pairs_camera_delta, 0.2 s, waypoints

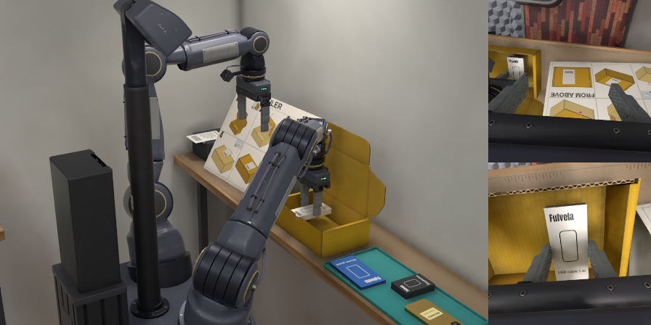R 183 123 2022, 1 93 37, -49 -32 81, 48. L 25 -115 2031, 0 93 38, -50 -32 80, 110. Base. Camera 939, -1 -93 -38

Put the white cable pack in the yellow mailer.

R: position x=+1 y=+21 z=+9 rotation rx=+0.1 ry=+0.0 rz=+0.0 grip=-9 | L: position x=+0 y=+0 z=+0 rotation rx=+0.1 ry=+0.0 rz=+0.0 | base forward=+0 left=+0 turn_left=+0.0
